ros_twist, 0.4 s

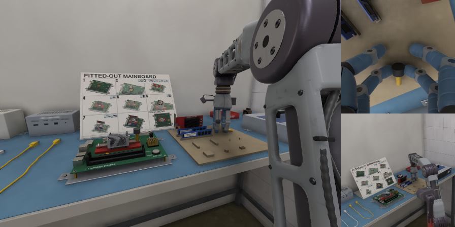R 763 -226 26, -1 -1 -100, 86 -50 0, 34, tips 19 -25 147, 18 25 146, -18 16 146, -18 -16 146. Base. Head -19 12. Camera 305 160 214, 92 -32 -22, -32 -95 0

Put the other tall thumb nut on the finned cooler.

twist: {linear: {x: -0.002, y: 0.008, z: 0.069}, angular: {x: -0.03, y: -0.01, z: 0.07}}
gripper: {position: 0.034}
thumb: {thumb_x: 0.000, thumb_y: 0.000, thumb_z: 0.000}
index: {index_x: 0.000, index_y: 0.000, index_z: 0.000}
middle: {middle_x: 0.000, middle_y: 0.000, middle_z: 0.000}
ring: {ring_x: 0.000, ring_y: 0.000, ring_z: 0.000}
cmd_vel: {linear: {x: 0.000, y: 0.000}, angular: {z: 0.000}}
head: {pan: 0.00, tilt: 0.00}
